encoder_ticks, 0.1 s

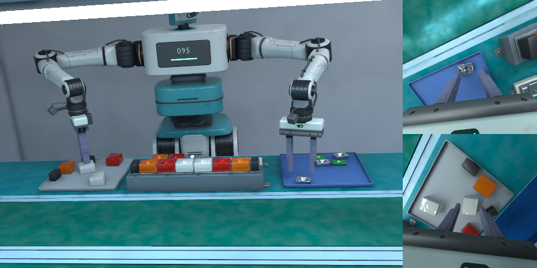R joints 91 81 -102 121 -96 80 -74, 357 -368 59, 0 0 -100, -91 -41 0, 56. L joints 90 56 -102 80 93 -78 5, 516 384 48, -1 0 -100, -32 -95 1, 56. Torso joints 299. Base. Camera 1877 176 659, -94 -7 -33, -5 100 -7
3085,2967,883,3419,961,2960,1206,56,3072,2681,884,2957,3101,1160,2104,56,299,0,0,2048

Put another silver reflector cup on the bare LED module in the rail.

3085,2967,883,3419,961,2960,1206,56,3061,2654,886,2906,3099,1164,2131,57,299,0,0,2048
